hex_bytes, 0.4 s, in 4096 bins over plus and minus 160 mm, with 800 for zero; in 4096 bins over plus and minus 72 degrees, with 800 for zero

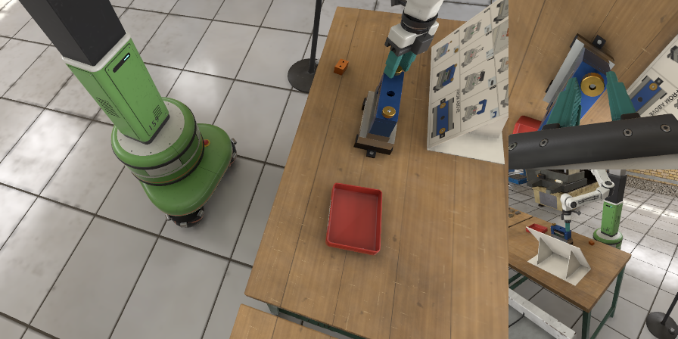R 320 576 599, 0 100 0, 90 0 43, 36. Base. Camera 1561, -7 87 48, 100 8 0

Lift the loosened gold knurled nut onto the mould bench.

8078047FF80080BDAD9EE800800800
